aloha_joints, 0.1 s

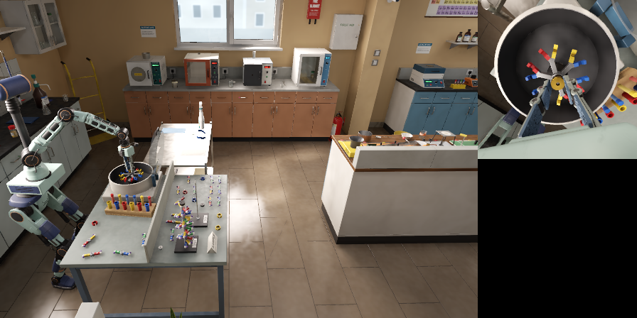R joints -36 43 -25 82 19 59 124, 572 200 187, 1 0 -100, 90 -45 1, 32. Torso joints 341. Base. Camera 1450 -1583 1351, -4 86 -51, 100 6 1
[-0.637, 0.752, -0.434, 1.426, 0.334, 1.027, 2.167, 0.23, 0.341, 0.000, 0.000, 0.000]

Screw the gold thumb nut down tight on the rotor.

[-0.587, 0.737, -0.355, 1.429, 0.276, 1.013, 1.878, 0.28, 0.341, 0.000, 0.000, 0.000]
